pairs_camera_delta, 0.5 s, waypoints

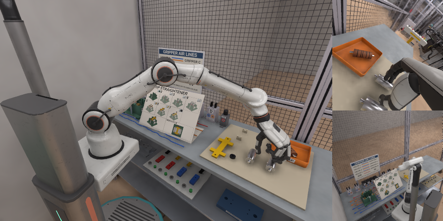R 488 214 814, -6 86 51, 78 36 -51, 49, tips 21 31 177, 33 101 178, 9 102 178, -14 57 94, -30 56 85. Base. Camera 640, -2 -89 -45

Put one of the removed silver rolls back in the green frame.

position x=+8 y=+8 z=-3 rotation rx=+0.0 ry=+0.0 rz=+0.1 grip=+2 thumb thumb_x=+0 thumb_y=+0 thumb_z=+0 index index_x=+1 index_y=+3 index_z=+0 middle middle_x=+1 middle_y=+0 middle_z=+0 ring ring_x=+0 ring_y=+0 ring_z=+0 little little_x=+1 little_y=+0 little_z=+0 | base forward=+0 left=+0 turn_left=+0.0
